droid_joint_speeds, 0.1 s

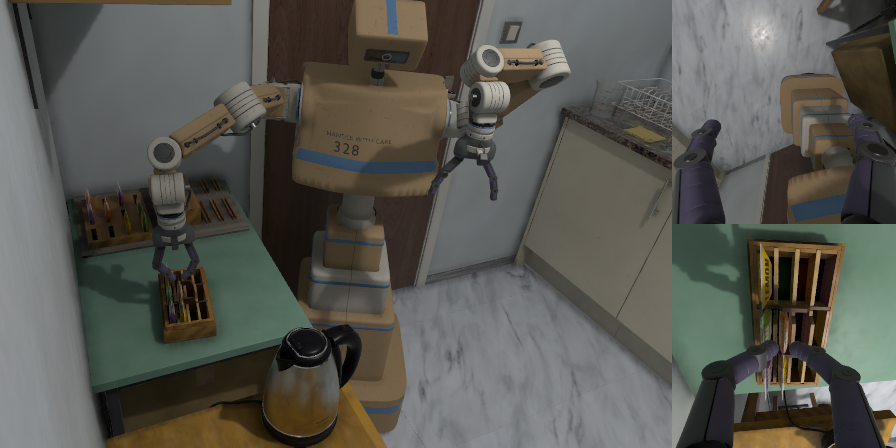R joints 113 5 130 67 59 34 87, 469 -446 111, -1 3 -100, -32 95 3, 10, tips 0 -14 146, 0 13 147. L joints 146 23 -112 101 -84 48 -108, 352 209 339, 0 0 -100, 0 -100 0, 126, tips 0 75 146, 0 -74 147. Torso joints 434. Base. Camera 1469 -153 937, -84 5 -54, 0 99 10

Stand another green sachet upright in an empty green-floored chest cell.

[0.03, 0.18, -0.24, 0.17, 0.09, -0.11, -0.33, 0.92, 0.000, 0.000, 0.000, 0.000, 0.000, 0.000, 0.00, 0.00, 0.00, 0.00, 0.00, 0.00, 0.00, 0.00, 0.000, 0.000, 0.000, 0.000, 0.000, 0.000, 0.000, 0.000, 0.000, 0.00]
